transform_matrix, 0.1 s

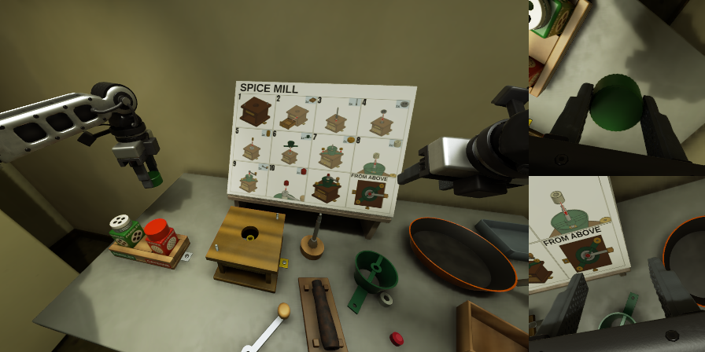R 420 -274 1067, 61 -8 -78, -14 -99 -1, 61. L 500 360 977, 0 1 -100, 97 26 0, 47. Base. Camera 127 8 1269, 81 7 -58, 9 -100 0
right matrix: 0.775 -0.144 0.615 0.420 -0.119 -0.989 -0.082 -0.274 0.620 -0.009 -0.784 1.067; gripper: 0.061
left matrix: -0.260 0.965 0.003 0.500 0.965 0.260 0.005 0.360 0.004 0.004 -1.000 0.977; gripper: 0.047
base: 0.000 0.000 0.000

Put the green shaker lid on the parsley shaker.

right matrix: 0.775 -0.145 0.615 0.420 -0.119 -0.989 -0.082 -0.274 0.620 -0.009 -0.784 1.067
left matrix: -0.405 0.914 0.000 0.471 0.914 0.405 -0.003 0.363 -0.003 -0.001 -1.000 0.979; gripper: 0.040
